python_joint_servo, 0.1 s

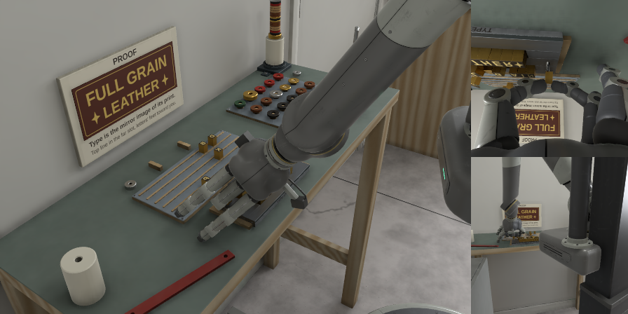R joints -73 33 -46 133 -96 12 56, 555 143 43, 61 -22 -76, 34 94 0, 6, tips 0 -17 158, 30 96 176, 0 13 160, -30 101 174. Torso joints 803. Base. Camera 333 833 631, 23 -79 -57, -97 -26 -3
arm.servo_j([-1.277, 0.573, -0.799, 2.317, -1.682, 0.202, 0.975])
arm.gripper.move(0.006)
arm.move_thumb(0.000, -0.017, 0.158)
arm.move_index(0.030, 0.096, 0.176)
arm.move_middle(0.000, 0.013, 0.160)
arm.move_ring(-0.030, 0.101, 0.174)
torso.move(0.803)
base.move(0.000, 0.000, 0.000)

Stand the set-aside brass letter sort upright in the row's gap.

arm.servo_j([-1.333, 0.619, -0.827, 2.331, -1.871, 0.237, 1.208])
arm.gripper.move(0.000)
arm.move_thumb(0.000, -0.013, 0.156)
arm.move_index(0.030, 0.097, 0.175)
arm.move_middle(0.000, 0.007, 0.157)
